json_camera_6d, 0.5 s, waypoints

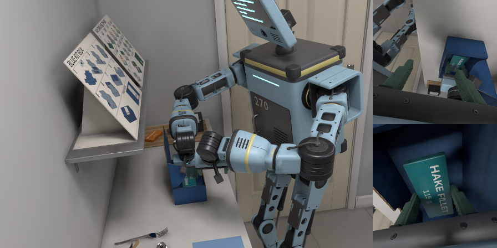R 8 222 1479, 6 76 65, -99 10 -3, 57. L 97 170 1264, 11 50 86, -99 8 9, 80. Base. Camera 1759, -11 -90 -43
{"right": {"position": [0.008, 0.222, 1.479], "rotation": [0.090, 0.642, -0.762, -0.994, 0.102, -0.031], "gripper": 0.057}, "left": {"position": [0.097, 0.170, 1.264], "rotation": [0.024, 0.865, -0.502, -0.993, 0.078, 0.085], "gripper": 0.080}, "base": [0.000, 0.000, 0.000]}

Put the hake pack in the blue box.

{"right": {"position": [0.012, 0.252, 1.494], "rotation": [0.090, 0.641, -0.762, -0.994, 0.100, -0.033], "gripper": 0.070}, "left": {"position": [0.097, 0.171, 1.264], "rotation": [0.024, 0.865, -0.501, -0.993, 0.077, 0.085], "gripper": 0.080}, "base": [0.000, 0.000, 0.000]}
